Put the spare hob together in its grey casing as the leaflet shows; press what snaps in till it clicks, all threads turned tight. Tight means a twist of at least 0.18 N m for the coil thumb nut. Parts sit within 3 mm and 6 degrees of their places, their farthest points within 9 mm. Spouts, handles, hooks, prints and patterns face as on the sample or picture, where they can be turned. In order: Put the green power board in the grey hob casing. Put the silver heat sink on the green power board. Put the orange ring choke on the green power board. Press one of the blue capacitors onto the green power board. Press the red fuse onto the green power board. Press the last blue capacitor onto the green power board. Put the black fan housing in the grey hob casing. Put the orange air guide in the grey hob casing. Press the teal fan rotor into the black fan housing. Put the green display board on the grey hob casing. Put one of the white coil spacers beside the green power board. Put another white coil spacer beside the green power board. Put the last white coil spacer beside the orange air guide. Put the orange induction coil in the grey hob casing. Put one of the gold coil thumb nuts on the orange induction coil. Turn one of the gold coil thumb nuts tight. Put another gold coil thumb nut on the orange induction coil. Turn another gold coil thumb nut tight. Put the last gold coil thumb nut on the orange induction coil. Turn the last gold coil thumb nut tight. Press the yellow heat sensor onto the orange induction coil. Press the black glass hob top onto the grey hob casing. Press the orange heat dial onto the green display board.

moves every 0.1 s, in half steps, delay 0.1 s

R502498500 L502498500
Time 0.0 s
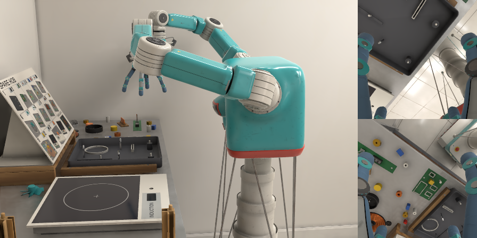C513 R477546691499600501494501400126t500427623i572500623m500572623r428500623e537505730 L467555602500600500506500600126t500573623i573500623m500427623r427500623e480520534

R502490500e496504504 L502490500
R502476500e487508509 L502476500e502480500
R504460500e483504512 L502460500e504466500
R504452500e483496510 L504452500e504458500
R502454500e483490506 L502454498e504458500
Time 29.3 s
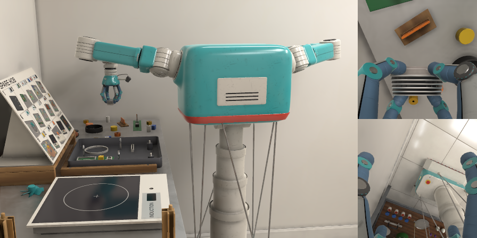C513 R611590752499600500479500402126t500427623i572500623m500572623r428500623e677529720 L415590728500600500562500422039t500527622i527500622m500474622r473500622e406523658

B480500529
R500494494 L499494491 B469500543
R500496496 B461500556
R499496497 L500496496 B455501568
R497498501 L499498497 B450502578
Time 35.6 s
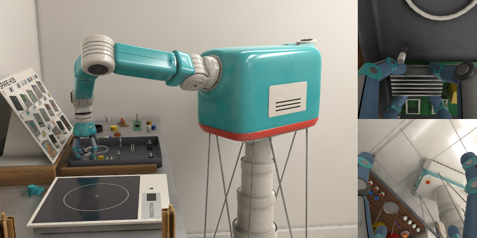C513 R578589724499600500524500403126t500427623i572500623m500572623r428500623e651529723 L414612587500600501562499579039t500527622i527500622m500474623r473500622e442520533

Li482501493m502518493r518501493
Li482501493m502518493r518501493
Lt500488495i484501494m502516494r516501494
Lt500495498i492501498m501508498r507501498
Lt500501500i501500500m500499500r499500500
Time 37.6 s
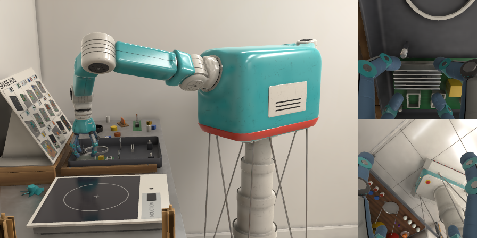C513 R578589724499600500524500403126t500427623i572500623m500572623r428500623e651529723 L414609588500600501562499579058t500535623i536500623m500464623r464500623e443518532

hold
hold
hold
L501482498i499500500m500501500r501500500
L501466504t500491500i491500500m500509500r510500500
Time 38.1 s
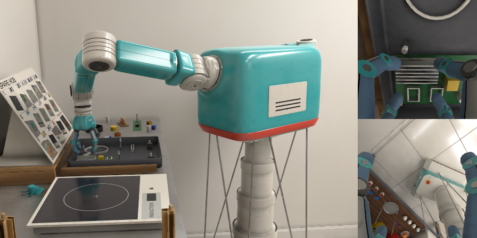C513 R578589724499600500524500403126t500427623i572500623m500572623r428500623e651529723 L414606588500600501562499579058t500535623i536500623m500464623r464500623e443517532

L504466526t500498500i496500500m500504500r504500500
L509476552t500493499i490500498m500510498r510500498
L512486574t500496500i496500500m500504500r504500500
L515492590t500497501i497500501m500503501e466530554
L516496600t500499500i499500500m500501500r501500500
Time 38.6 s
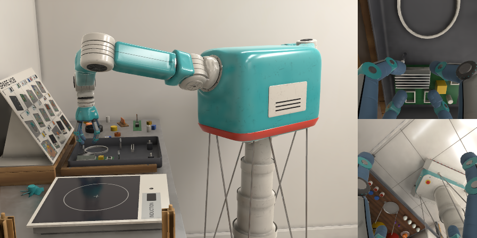C513 R578589724499600500524500403126t500427623i572500623m500572623r428500623e651529723 L416600597500600501562499579042t500528622i527500622m500473622r473500622e441519535

L515496606501502502500t500493498i489500497m500511497r510500497
L517498606t500498499i497500499m500503499r503500499
L518498607t500494498i491500497m500509497r508500497
L518498607500500500500t500503502i505500502m500496502r496500502
L518498607m500495502
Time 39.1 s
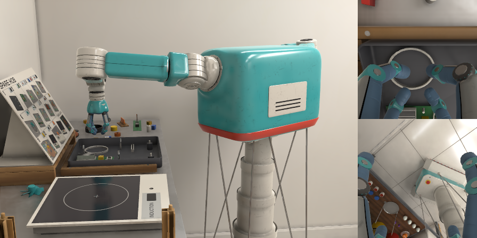C513 R578589724499600500524500403126t500427623i572500623m500572623r428500623e651529723 L420600625500600501562499578031t500523621i521500621m500479621r479500621e432529556

L517498606
L517498606
L517498604500502500500
L517496606
L518496601
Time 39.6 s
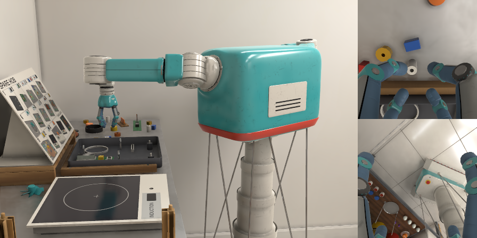C513 R578589724499600500524500403126t500427623i572500623m500572623r428500623e651529723 L424600655501600500563499578038t500526624i526500623m500474623r475500623e432536584

L516498595501500502500
L512498574
L509496552
L505496524
hold
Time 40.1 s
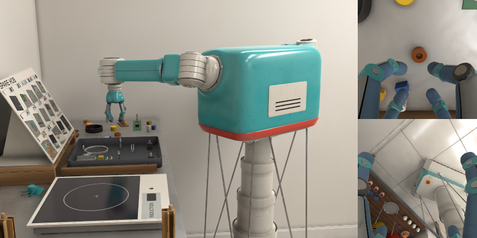C513 R578590724499600500524500403126t500427623i572500623m500572623r428500623e651529723 L428600677500600500563500578038t500526624i526500623m500474623r474500623e440539606

hold
L501514498500502500500
L502530499
L502546499
L502550499
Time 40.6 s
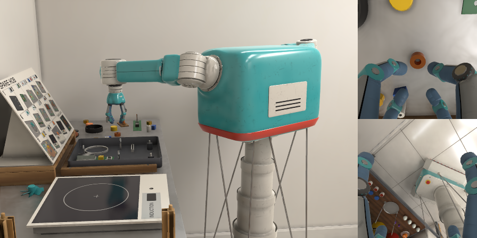C513 R578589724499600500524500403126t500427623i572500623m500572623r428500623e651529723 L428603678500600500563500577038t500526624i526500623m500474623r474500623e441541607

L501548498500502500500
L502540499
L502530499
L501520498
hold
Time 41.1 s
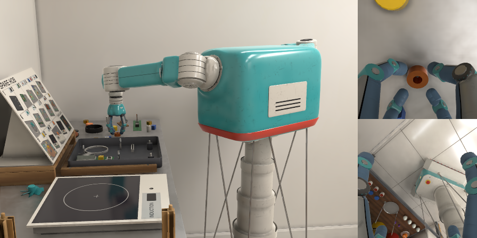C513 R578590724499600500524500403126t500427623i572500623m500572623r428500623e651529723 L428616678500600500564500577038t500526624i526500623m500474623r474500623e442548609

hold
hold
L500498500
Lt500495500i496500500m500504500r504500500
Lt500494500i495500500
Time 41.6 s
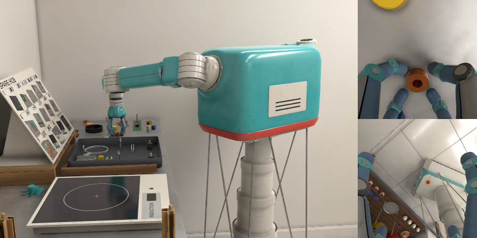C513 R578589724499600500524500403126t500427623i572500623m500572623r428500623e651529723 L428617678500600500564500577038t500526624i526500623m500474623r474500623e443548609

L501496498t500494500i495500500m500505500r505500500
Lt500494500i495500500m500505500r505500500
Lt500494500i495500500m500505500r505500500
Lt500494499i495500500m500505500r505500500
Lt500498499i499500500m500501500r501500500
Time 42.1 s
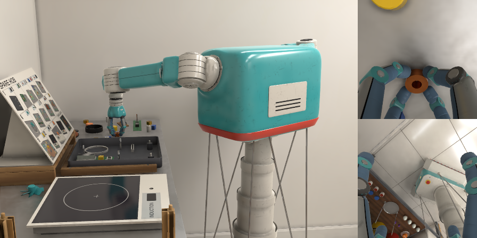C513 R578589724499600500524500403126t500427623i572500623m500572623r428500623e651529723 L428617678500600500564500577025t500518624i520500623m500479623r480500623e443548609

Lt500493496i491500496m500509496r508500496
Lt500488494i484500492m500517492r515500492
Lt500485492i480500488m500521488r520500489
Li480500489m500520489r518500490
Li481500490
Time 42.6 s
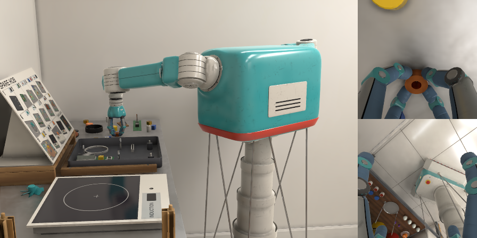C513 R578590724499600500524500403126t500427623i572500623m500572623r428500623e651529723 L428617678500600500564500577022t500516623i518500623m500481623r482500622e443548609

Lm500519490
hold
hold
L502480499
L501462496
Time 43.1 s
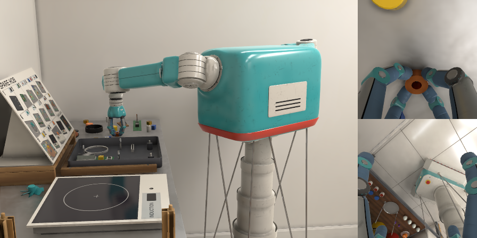C513 R578590724499600500524500403126t500427623i572500623m500572623r428500623e651529723 L428617678500600500564500577021t500516623i518500623m500481623r482500622e443548609

L501446481
L502444464500502500500
L504454444500516500500
L506470429500530500500e468470430
L505484419500534500500
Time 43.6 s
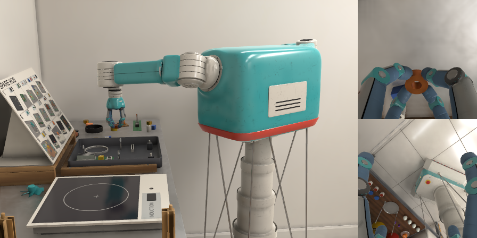C513 R578590724499600500524500403126t500427623i572500623m500572623r428500623e651529723 L429606671500600500568500573021t500516623i518500623m500481623r482500622e437542600

L506492415500534500500
L506496417500536500500
L505496419500538500500
L505496421499536498500
L505498421499536498500
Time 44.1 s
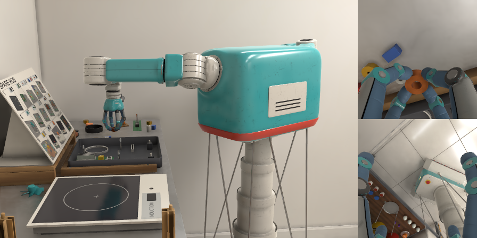C513 R578589724499600500524500403126t500427623i572500623m500572623r428500623e651529723 L430604649499600500588501547021t500516623i518500623m500481623r482500622e431536579

L505498421500536500500
L507496419500536500500
L507496419500536500500
L505496421500536500500
L505498421498536501500
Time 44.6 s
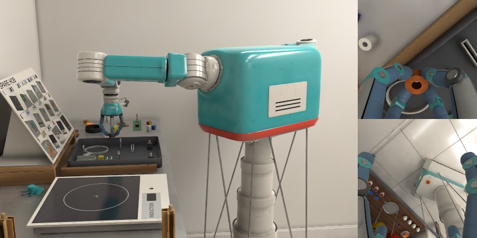C513 R578589724499600500524500403126t500427623i572500623m500572623r428500623e651529723 L432604628499600501599501515021t500516623i518500623m500481623r482500622e432531558

L505498421500536500500
L505498419500536500500
L505496419499536498500
L505496419499536498500
L505498421500536500500
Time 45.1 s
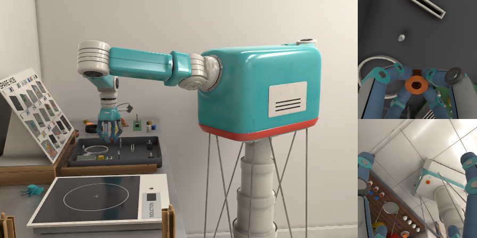C513 R578589724499600500524500403126t500427623i572500623m500572623r428500623e651529723 L433604607499600500598501481021t500516623i518500623m500481623r482500622e438522540

L506498415498536501500
L507498412498534501500
L507498414500532500500
L506502425500528500500
L504510444499518498500
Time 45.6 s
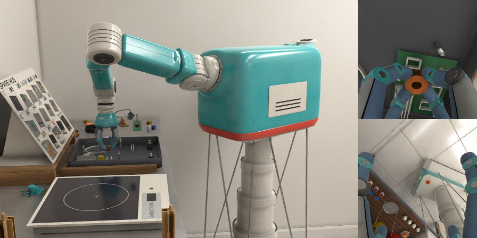C513 R578589724499600500524500403126t500427623i572500623m500572623r428500623e651529723 L434604584499600500587501451021t500516623i518500623m500481623r482500622e449510526

L502516466
L499510484
hold
hold
hold
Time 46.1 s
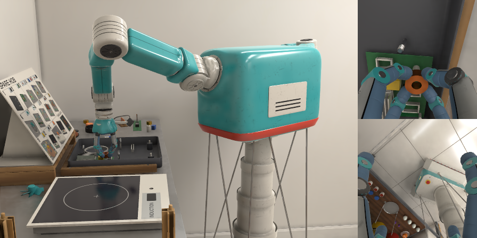C513 R578589724499600500524500403126t500427623i572500623m500572623r428500623e651529723 L435607576500600500583500444021t500516623i518500623m500481623r482500622e453507523

hold
L501498502501500502500
hold
hold
hold
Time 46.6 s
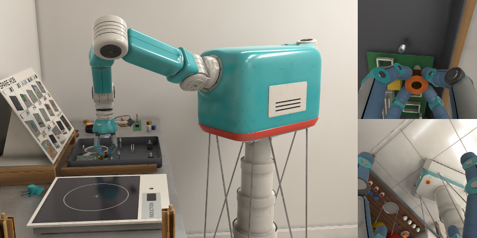C513 R578589724499600500524500403126t500427623i572500623m500572623r428500623e651529723 L435607576499600500583501444021t500516623i518500623m500481623r482500622e453507523

L500508500
L502518499
L502518499498500499500
L502512499
L500506500500500500500
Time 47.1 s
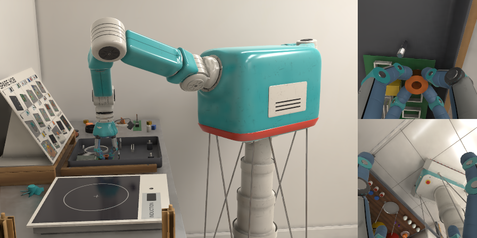C513 R578589724499600500524500403126t500427623i572500623m500572623r428500623e651529723 L435610576499600499583500444021t500516623i518500623m500481623r482500622e451509525

hold
hold
hold
L502504499
L502510499
L499512498
